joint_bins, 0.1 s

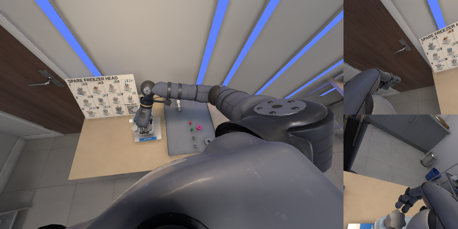R joints 42 27 -64 98 84 -82 -72, 374 -32 197, 0 0 -100, -64 77 0, 39, tips 15 21 125, 24 75 125, 6 75 125, -10 40 66, -22 39 59. L joints 15 70 29 118 75 -103 18, 414 449 536, 0 0 -100, -100 0 0, 96, tips 15 12 123, 21 -106 124, 4 -106 125, -13 -107 122, -28 -104 102. Torso joints 900. Base. Head -29 62. Camera 106 -30 791, 41 -22 -89, -48 -88 0

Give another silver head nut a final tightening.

128 128 128 128 128 128 128 95 128 122 129 129 130 128 128 129 128 128 128 128 128 128 128 128 128 128 128 128 128 128 255 128 128 128 128 128 128 128 128 128 128 128 128 128 128 128 128 128 128 128 128 128
